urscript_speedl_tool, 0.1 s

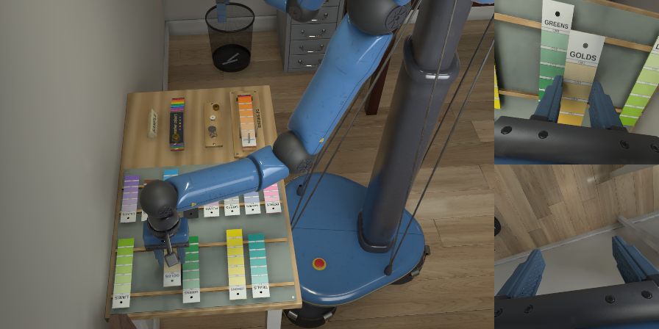R -89 1027 1542, 0 100 0, -6 0 -100, 94. L -184 1073 623, 0 100 -1, -100 0 -8, 38. Base. Camera 1121, -1 77 64, 100 1 0

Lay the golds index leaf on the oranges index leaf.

speedl(in_tool([0.000, 0.000, 0.000, 0.00, 0.00, 0.00]), a=5) # right
rq_move(0) # right
speedl(in_tool([-0.206, -0.101, -0.079, 0.00, 0.00, 0.00]), a=5) # left
rq_move(163) # left
set_base([0.000, 0.000, 0.00])
